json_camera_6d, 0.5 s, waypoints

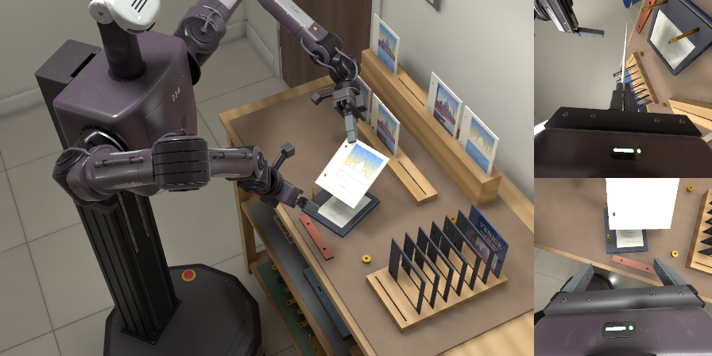R 70 47 1760, 49 27 83, 72 42 -56, 110. L 217 -98 1839, 5 91 -42, 47 35 81, 2. Base. Camera 1498, -6 -67 -74
{"right": {"position": [0.070, 0.047, 1.760], "rotation": [0.498, -0.867, -0.012, 0.716, 0.419, -0.558], "gripper": 0.110}, "left": {"position": [0.217, -0.098, 1.839], "rotation": [-0.884, 0.237, 0.403, 0.465, 0.352, 0.812], "gripper": 0.002}, "base": [0.000, 0.000, 0.000]}

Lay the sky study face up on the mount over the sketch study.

{"right": {"position": [0.070, 0.047, 1.760], "rotation": [0.498, -0.867, -0.012, 0.716, 0.419, -0.558], "gripper": 0.110}, "left": {"position": [0.199, -0.059, 1.895], "rotation": [-0.991, 0.108, 0.078, 0.128, 0.618, 0.776], "gripper": 0.000}, "base": [0.000, 0.000, 0.000]}
